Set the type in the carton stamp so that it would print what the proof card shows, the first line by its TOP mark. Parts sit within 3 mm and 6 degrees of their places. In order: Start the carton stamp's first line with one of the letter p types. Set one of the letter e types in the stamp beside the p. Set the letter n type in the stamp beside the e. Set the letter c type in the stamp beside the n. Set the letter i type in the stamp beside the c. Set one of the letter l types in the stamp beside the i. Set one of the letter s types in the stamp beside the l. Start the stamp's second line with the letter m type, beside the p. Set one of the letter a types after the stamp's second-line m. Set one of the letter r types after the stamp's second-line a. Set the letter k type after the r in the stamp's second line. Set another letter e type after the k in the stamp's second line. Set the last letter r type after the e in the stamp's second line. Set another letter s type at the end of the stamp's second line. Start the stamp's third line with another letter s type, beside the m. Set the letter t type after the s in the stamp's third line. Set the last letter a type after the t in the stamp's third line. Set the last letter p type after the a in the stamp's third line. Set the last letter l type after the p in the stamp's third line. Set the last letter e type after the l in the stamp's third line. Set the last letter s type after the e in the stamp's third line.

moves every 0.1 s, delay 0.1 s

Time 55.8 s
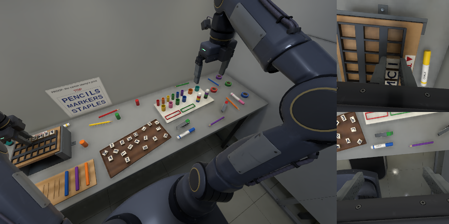C549 R540571351500600500589500546110e562535279 L335638319500600500453500588031e396566271

hold
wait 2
L500492499
L503486500500501500500
L518483503500502500500
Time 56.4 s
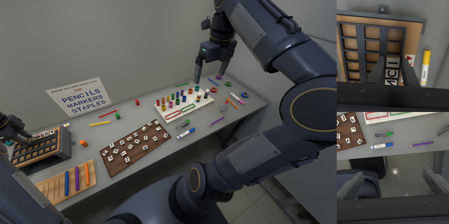C549 R540571351500600500589500546110e562535279 L335635319500600500454500589031e396565271

L535484507500504500500
L550488511500506500500
L558493513500508500500
L560497513500511500500
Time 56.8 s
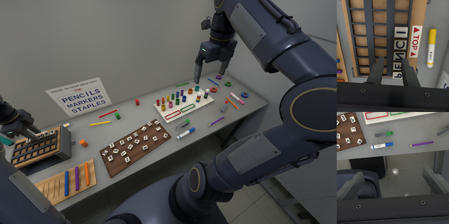C549 R540571351500600500589500546110e561535279 L354631324500600500461500592031e407554268

L558499512500512500500
L559500512500513499500
L558501512500513499500
L558502512500513500500
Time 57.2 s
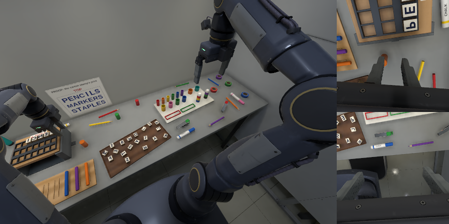C549 R540571351500600500589500546110e561535280 L379631329500600500480500598031e418547266

L559503513500513500500
L559503513500513500500
L558505512500513500500
L559506512500513499500
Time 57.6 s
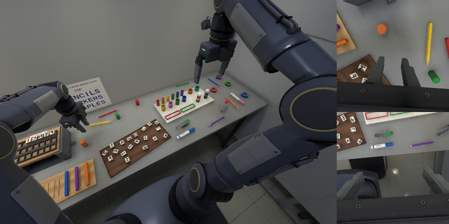C549 R540571351500600500589500546110e561535279 L405633335499600500499500600031e427544266

L558506512500513499500
L559508513500513500500
L559509513500513500500
L558511512500513499500
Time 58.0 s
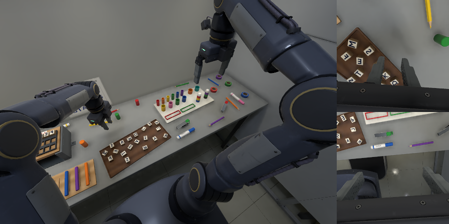C549 R540571351500600500589500546110e561535279 L430636341499600500519500598031e436544270

L556512512501513499500
L556515512501512500500
L554517511500509500500
L546521509500507500500
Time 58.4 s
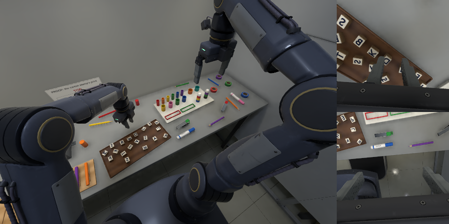C549 R540571351500600500589500546110e561535279 L454643347500600500535500593031e446549277

L534523507500506499500
L521520504
L510514501
L502507499501501500500
